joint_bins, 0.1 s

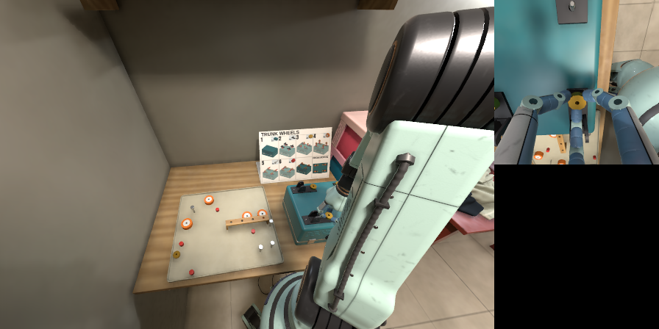R joints 68 7 139 13 33 165, 106 -283 183, -1 2 -100, -46 89 2, 21, tips 0 -18 146, 16 9 147, -16 9 147. Torso joints 282. Base. Camera 38 160 757, 58 -44 -69, -60 -80 0

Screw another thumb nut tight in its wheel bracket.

128 127 128 128 129 125 15 128 126 129 132 130 129 125 129 129 128 128 128 128
